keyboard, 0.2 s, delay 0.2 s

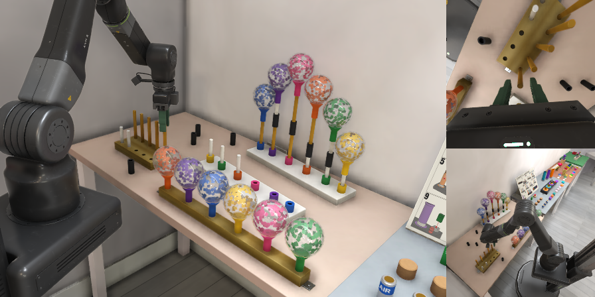R -168 528 1255, 0 100 0, 7 0 100, 38. Base. Camera 661, 2 43 90, 100 -4 0

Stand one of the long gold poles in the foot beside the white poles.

> s1
